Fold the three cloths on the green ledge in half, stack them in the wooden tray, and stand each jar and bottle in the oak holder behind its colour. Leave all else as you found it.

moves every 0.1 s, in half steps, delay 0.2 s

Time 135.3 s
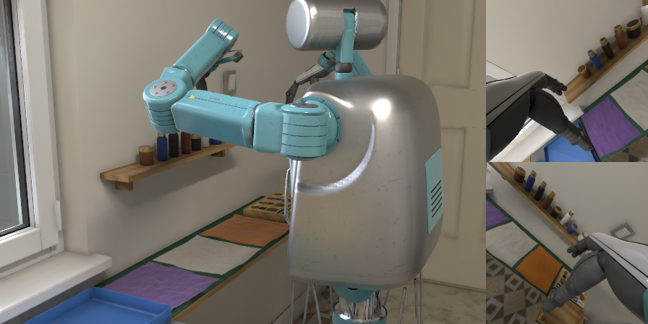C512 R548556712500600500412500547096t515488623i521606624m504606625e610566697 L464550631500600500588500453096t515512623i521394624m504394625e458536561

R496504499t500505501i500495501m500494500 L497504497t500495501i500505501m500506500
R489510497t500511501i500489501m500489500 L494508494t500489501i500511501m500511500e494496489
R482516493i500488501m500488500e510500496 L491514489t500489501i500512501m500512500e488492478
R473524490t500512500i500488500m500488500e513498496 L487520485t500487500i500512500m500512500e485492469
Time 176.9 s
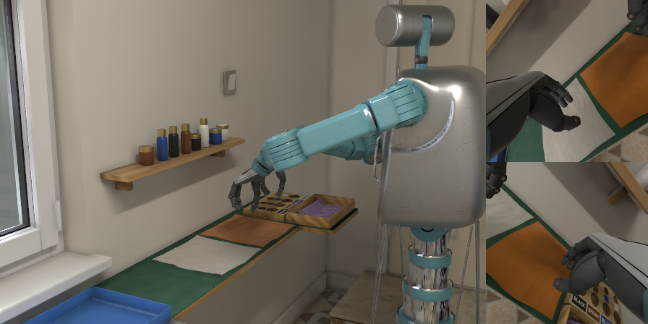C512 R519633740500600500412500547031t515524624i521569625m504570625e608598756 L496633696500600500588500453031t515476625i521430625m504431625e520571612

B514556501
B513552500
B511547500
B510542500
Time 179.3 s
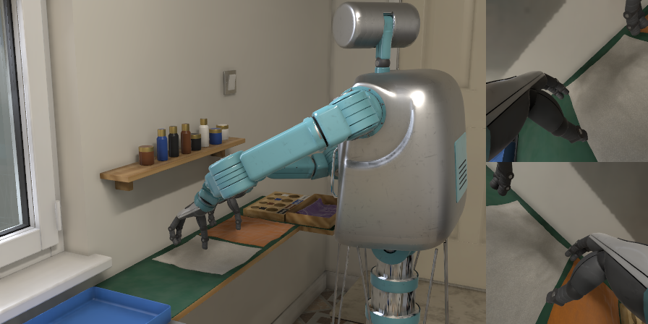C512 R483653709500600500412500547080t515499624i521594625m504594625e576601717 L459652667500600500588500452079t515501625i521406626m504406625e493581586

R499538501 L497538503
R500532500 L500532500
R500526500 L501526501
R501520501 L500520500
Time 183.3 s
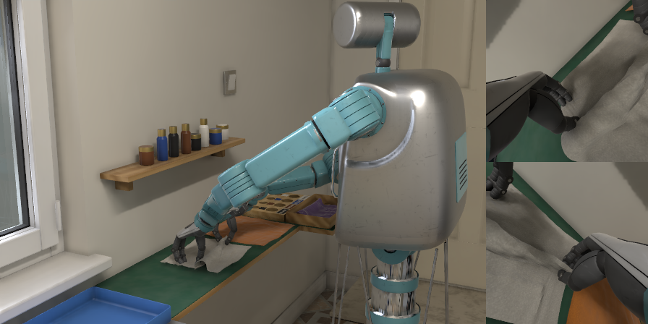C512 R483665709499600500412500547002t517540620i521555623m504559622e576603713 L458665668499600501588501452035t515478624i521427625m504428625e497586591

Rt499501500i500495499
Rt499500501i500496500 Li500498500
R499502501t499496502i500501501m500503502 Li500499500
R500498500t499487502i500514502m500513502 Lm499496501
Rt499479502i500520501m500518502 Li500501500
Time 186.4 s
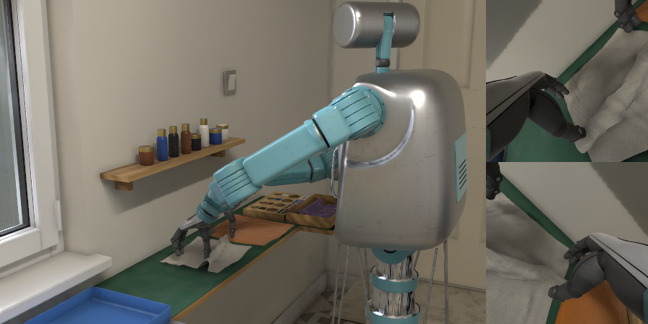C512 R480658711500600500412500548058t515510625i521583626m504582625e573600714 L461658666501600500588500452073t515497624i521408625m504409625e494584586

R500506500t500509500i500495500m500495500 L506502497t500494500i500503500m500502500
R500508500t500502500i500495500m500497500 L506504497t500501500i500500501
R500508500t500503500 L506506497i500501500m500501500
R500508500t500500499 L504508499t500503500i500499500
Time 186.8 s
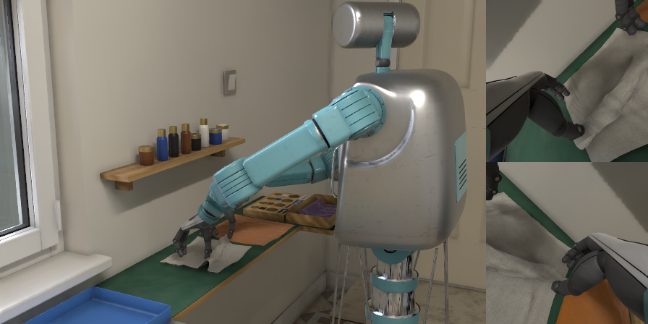C512 R481659711499600500412500547039t515519625i521574626m504572625e574601714 L462659665501600500588500452065t515492624i521412625m504411625e495584585

R500508500t500507499i500495499m500497499 L501508499
R500508500t500502500i500499500m500499500 L500508500
R500508500t500504500i500497500m500499500 L501508499
R500508500t500499500i500502500m500501500 L503510500
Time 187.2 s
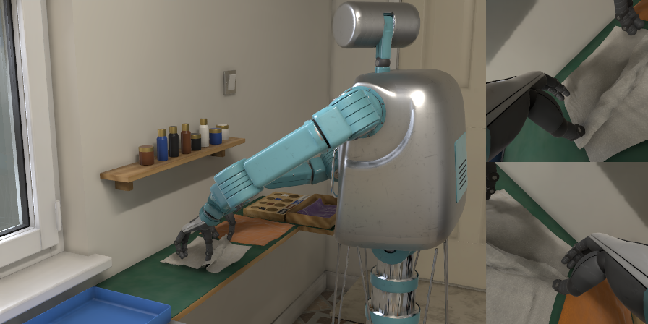C512 R481661711499600500412500547032t515523624i521570625m504570625e574601713 L463660665500600500588499452067t515495624i521412625m504412625e495585585

R501508499m500501500 L501510499
R501508499t500499500 L501508501
R500508500 L500508500
R499508499 L501508499
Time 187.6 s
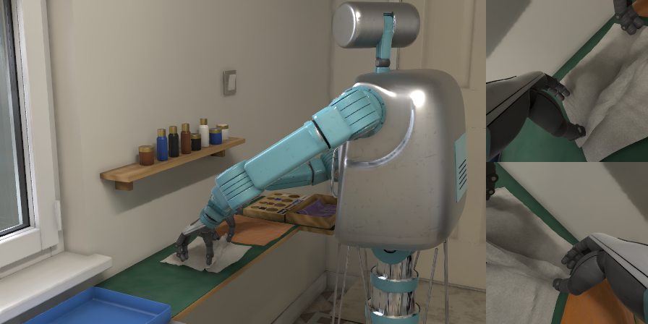C512 R481662711499600500412500547034t515522624i521571625m504571625e574601713 L463662665501600500588499452068t515495624i521412625m504412625e496586586

R500508500 L501508499
R500508500 L501508499
R500506500 L503506500
R500504500 L501504499
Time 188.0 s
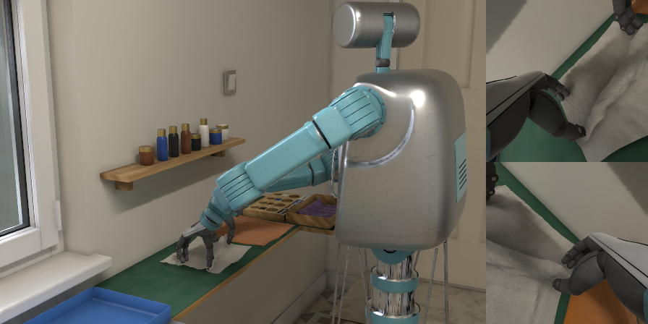C512 R481664711499600500412500547034t515522624i521571625m504571625e574602712 L464664665501600500588499452068t515495624i521412625m504412625e496587586

L500504500
R500502500 L500504500
R500502500
hold
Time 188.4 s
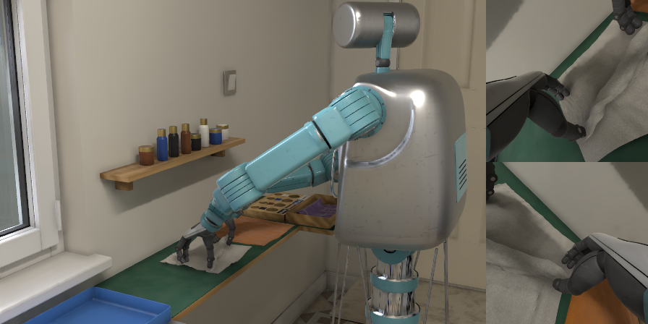C512 R481664711499600500412500547034t515522624i521571625m504571625e574602712 L464665665501600500588499452068t515495624i521412625m504412625e497587586

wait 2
R500504500 L500504500
R500506500 L500506500
R500508500 L500508500
R500508500 L500510500
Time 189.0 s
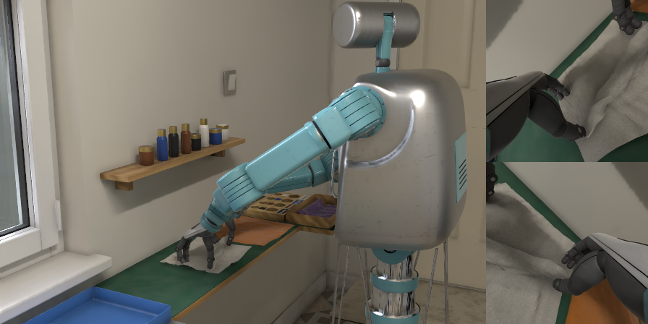C512 R481665711499600500412500547034t515522624i521571625m504571625e573602712 L464665665501600500588500452068t515495624i521412625m504412625e497587586

R500510500
Lt501499500
Lt501498500
Lm500499501
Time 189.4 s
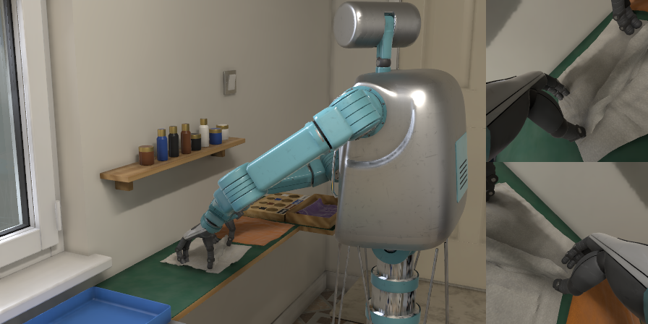C512 R481665711499600500412500547035t515522624i521571625m504571625e573601711 L464665665500600500588500452068t515496624i521412625m504412625e497587587

Rt501501501
Rm500501501 Lt501498501
Rt501503500i500498500m500498500 L501510499500500500500t501495501i500502500m500502501
R501510501500500497500t501506500i500492500m500495500 Lt501490500i500508500m500508500
R501508501i500495500 L499508499t501499500i500501500m500501500
Ri500495500m500495500 Lt501488500i500505500m500504500
Rt500501499i500495500m500495500 Lt502477498i500512499m500509499
Rm500495500 L501508499t502469496i500518498m500511499
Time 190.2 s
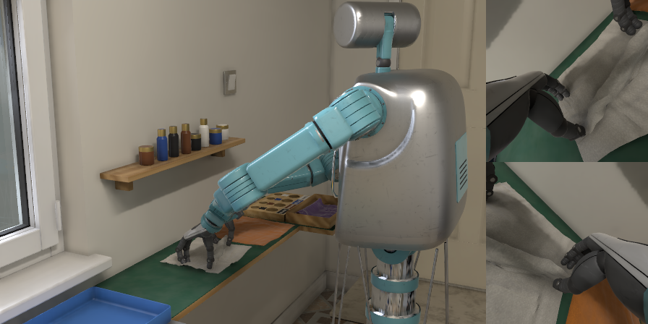C512 R481665711501600499412501547030t515522625i521566625m504568625e573601711 L464665665500600500588500452064t515494624i521416626m504413625e497587587

Rt501507498i500498499m500498499 Lt502471495i500516498m500512498
R501510501t501518496i500493497m500496498 Lt502474494i499514497m500513498
Rt502527492i500487495m500493497 Lt500490498i500508499m500512499
R503508500499502499500t503528491i499486495m500492497 L501506499t499501501i500503500m500509500
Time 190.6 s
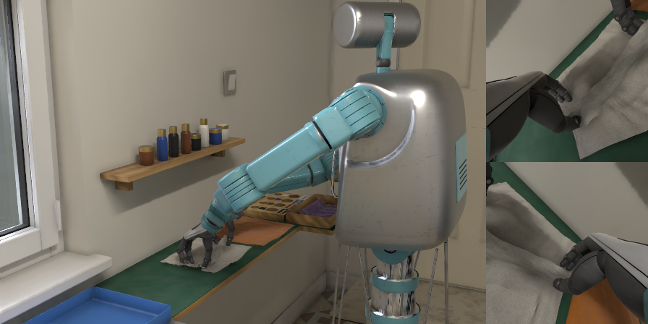C512 R480665711500600500412500547024t515525624i521562625m504565625e573601711 L464665665500600500588500452023t516467621i521433624m504423624e497588587

Lt499507503i500499501m500505501
Rt502514495i499491497m500495499 Lt499508503i500497501m500504501
Rt502513495 Lt499507502i500497501
Rt502512496m500497500 Lt499506502
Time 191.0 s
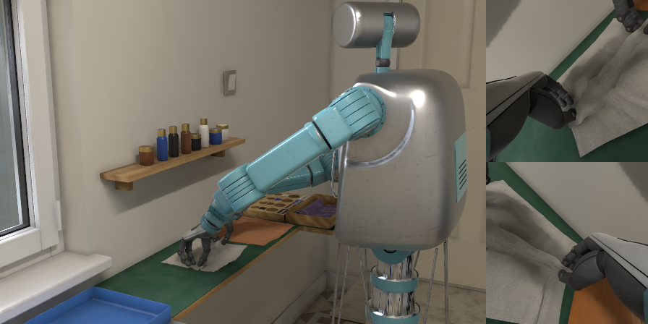C512 R481666710501600499412501548001t515541620i520555623m504558622e573601711 L463665665500600500588500452014t516464621i521438623m504431624e497588587

Rt502510497i500492498 Lt500506502i500498502
Rt502515494i500488496m500495499 L503498497i500498501
Rt503517493i500487495m500494498 L503486497
L500474500m500502500
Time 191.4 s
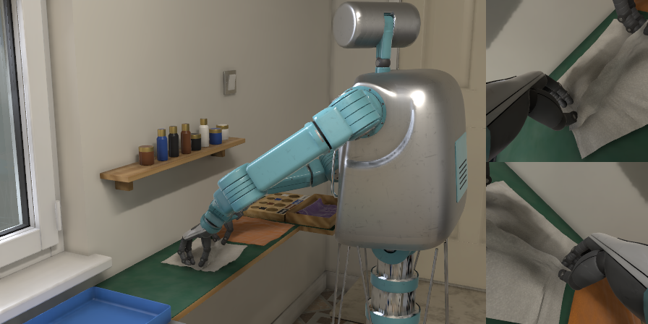C512 R481666710500600499412501548000t515541621i520555624m504558623e573601711 L464665665500600500588500452019t516468623i521435625m504433625e497587586

Rt502518492i499487494m501494498 L499470501t499506501i500495501m500496501
L504472499t500511501i500490501m500490501
Ri499486494 L506480497t500511500i500490500m500489500
Rt502519492 Lt500508500
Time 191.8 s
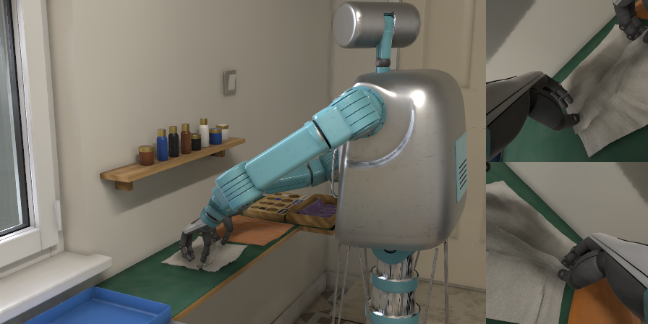C512 R481666710500600499412501548000t516541621i521555624m504556623e573601711 L464659664500600500588500452029t515475625i521430626m504431625e495585584

Lm500497500
Rm500494498
R500500500 Li500499500
Ri498485494
R499502501t502519492 L500500500
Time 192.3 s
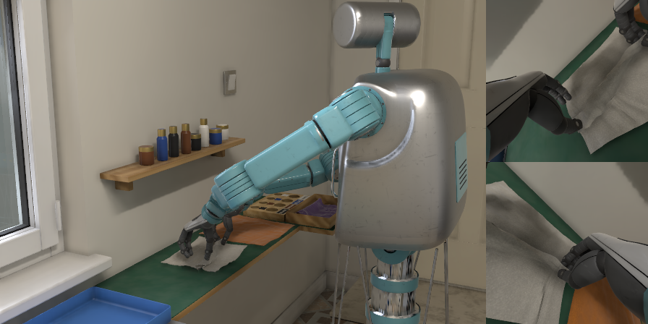C512 R481665711501600499412501548000t516541622i522555624m505556624e573601711 L465658664500600500588500452044t515483625i521424625m504423625e495585584

hold
Rt502520491i499485493m500494497
Rt502521491i499484493m500493497 L499502501
L496506501
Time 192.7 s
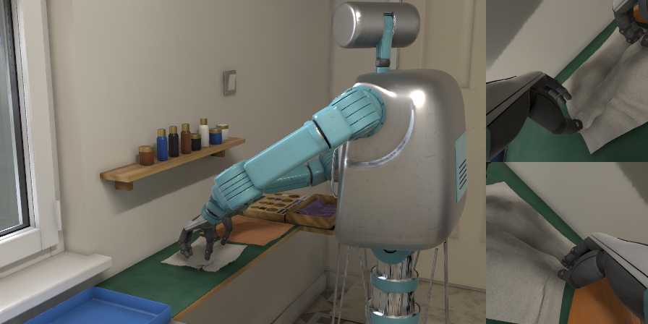C512 R480665710501600499412501548000t516541622i521554624m504555624e572601711 L465658664500600500588500452045t515483625i521423625m504423625e495585583

L493510504
L490514504
Rt501521490 L493518504
Ri496484493m500494497 L496522501
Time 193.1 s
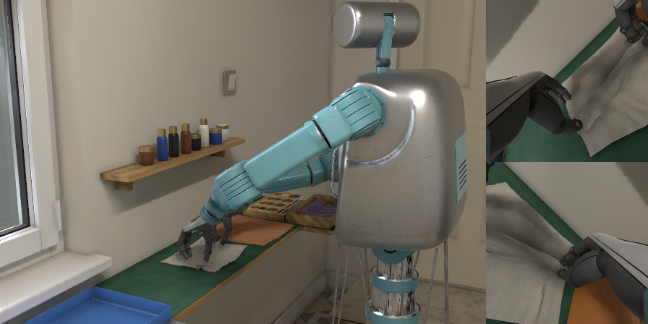C512 R480665711501600499412501548000t517541623i524554625m504554624e572601711 L463660665500600500588500452045t515483625i521423625m504423625e495586585

L499520501
L500516500
L500512500499500499500
hold
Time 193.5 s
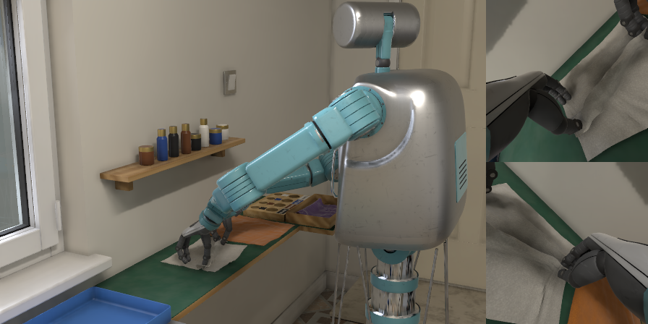C512 R480665710501600499412501548000t515541622i520554625m504553623e572601711 L463664665500600500588500452045t515483625i521423625m504423625e497587586

hold
hold
Rt503522490i500483492
L499502501
L500506500
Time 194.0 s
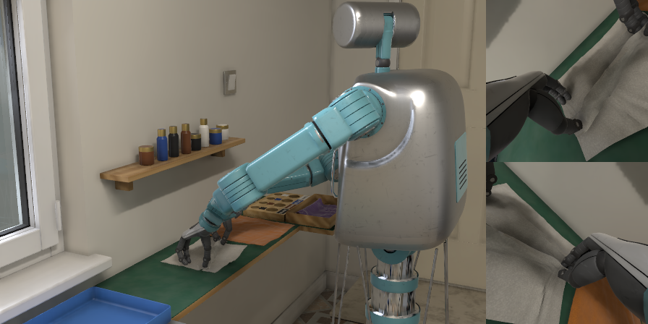C512 R480665710501600499412501548000t515541622i520554625m503553623e572601711 L463665665501600499588499452045t515483625i521423625m504423625e497587587

Ri492487494m501494498 L500506500
L500506500
L500508500
Ri497483493
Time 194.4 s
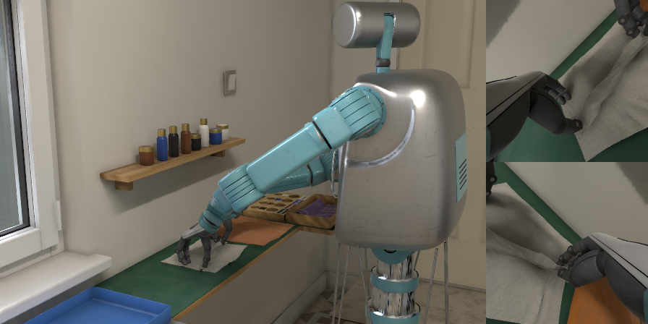C512 R480665710501600499412501548000t515543622i525553625m504552623e572601711 L463665665501600499588499452045t515483625i521423625m504423625e497588587

hold
hold
Ri498483492
Rt504522490 Lm500499500
Lt501494500i500504500m500505500
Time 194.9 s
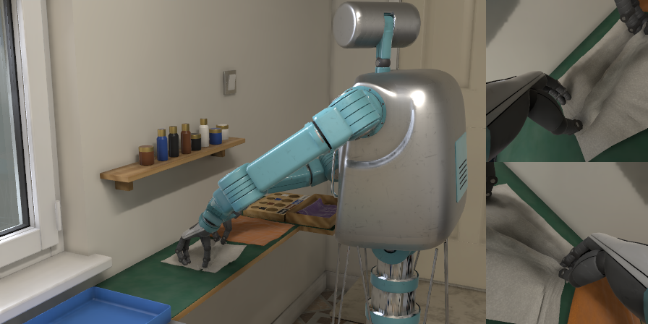C512 R480665711501600499412501548000t514543622i521553625m504552623e572601711 L463665665501600499588499452045t515484625i521423625m504424625e497588587

Ri492487493m500494497 L501506499
Ri492487494 Li500504500
Ri493486493 Lt500494500i500504500m500505500
Ri496483492 L499506499t500499499i500504500m500505500
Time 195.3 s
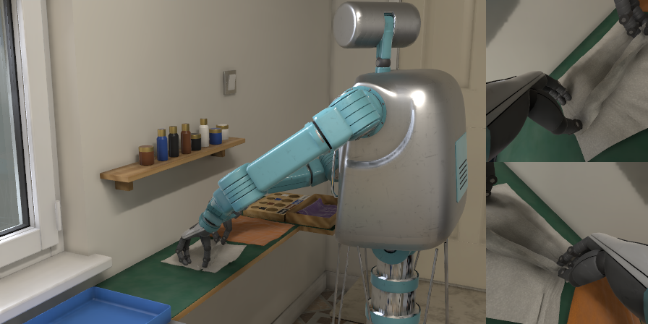C512 R480665710501600499412501548000t514544622i524552625m504552624e572601711 L463665665501600499588499452040t515482625i521427625m504427625e497588587

Li500504500m500505500
Lt501500500i500504500m500505500
L499504499i500504500m500505500
Li500504500m500505500
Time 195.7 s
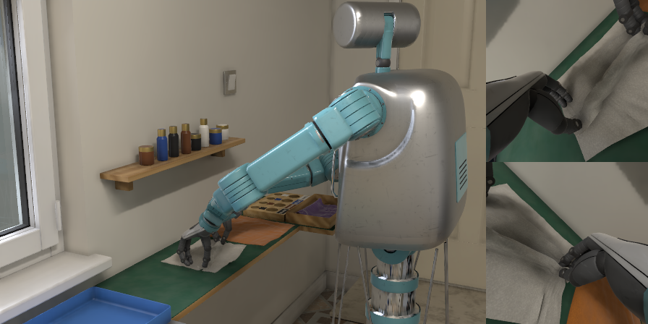C512 R480665710501600499412501548000t514543622i525552625m503552624e572601711 L463665665501600499588499452036t515483624i521431625m504431625e497588587

Ri495484493 L501506499i500504500m500505500
Li500504500m500505500
Ri496483492 Li500504500m500506500
Rm502493497 Li500504501m500506500
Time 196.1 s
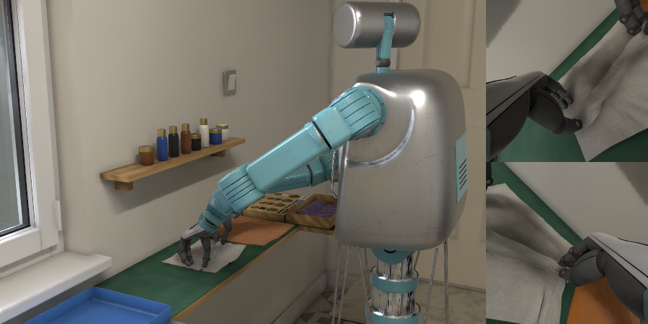C512 R480665710501600499412501548000t513544622i520553625m503552624e572601711 L463665665501600499588499452032t515483625i521436625m504436626e497588587

Rt505522490 Li500504500m500506499
Li500505500m500507499
Li500507499m500507499
hold
